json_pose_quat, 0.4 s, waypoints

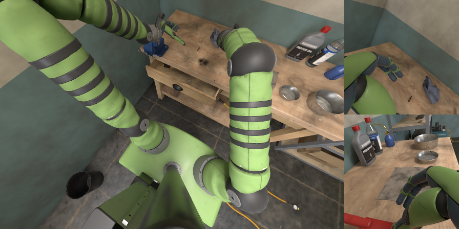R 798 -18 122, 64 1 -77, 1 -100 0, 58, tips 15 5 146, 23 77 143, 6 78 143. L 590 317 253, 59 -61 -53, -69 -72 5, 118, tips 15 27 141, 23 -110 144, 6 -110 144. Camera 21 30 688, 31 18 -93, 51 -86 0
{"right": {"position": [0.798, -0.018, 0.122], "rotation": [0.001, -0.940, -0.006, -0.341], "gripper": 0.058, "thumb": [0.015, 0.005, 0.146], "index": [0.023, 0.077, 0.143], "middle": [0.006, 0.078, 0.143]}, "left": {"position": [0.590, 0.317, 0.253], "rotation": [0.202, 0.816, -0.314, 0.441], "gripper": 0.118, "thumb": [0.015, 0.027, 0.141], "index": [0.023, -0.110, 0.144], "middle": [0.006, -0.110, 0.144]}}

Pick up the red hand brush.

{"right": {"position": [0.830, -0.016, 0.084], "rotation": [-0.001, -0.940, -0.002, -0.340], "gripper": 0.054, "thumb": [0.015, 0.008, 0.146], "index": [0.023, 0.076, 0.143], "middle": [0.007, 0.077, 0.143]}, "left": {"position": [0.590, 0.316, 0.253], "rotation": [0.201, 0.816, -0.315, 0.441]}}
